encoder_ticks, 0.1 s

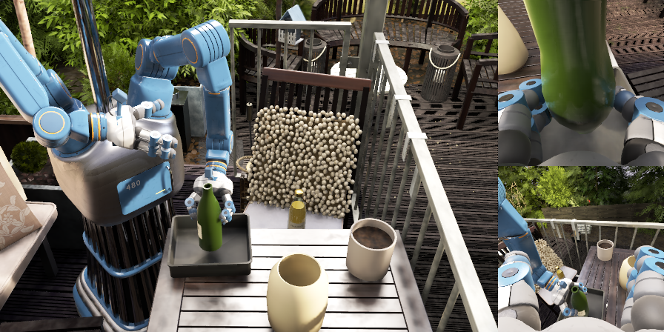R joints 14 12 6 120 76 59 -32, 460 -75 1195, 36 91 -18, 90 -39 -18, 115, tips 0 -72 116, 15 70 117, -15 70 117. L joints -18 61 -30 131 -46 -70 89, 449 43 861, 58 -64 -50, -74 -67 0, 58, tips 0 41 115, 15 -39 117, -16 -40 117. Torso joints 192. Camera 1256 -507 1751, -61 52 -60, 65 76 0
2207,2185,2112,3418,2910,2719,1681,115,0,-72,116,15,70,117,-15,70,117,1842,2743,1702,3540,1528,1253,3055,58,0,41,115,15,-39,117,-16,-40,117,192

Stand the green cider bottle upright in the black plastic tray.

2207,2184,2112,3419,2910,2719,1681,115,0,-72,116,15,70,117,-15,70,117,1857,2769,1710,3528,1535,1242,3044,43,0,19,108,16,-21,112,-14,-21,112,192
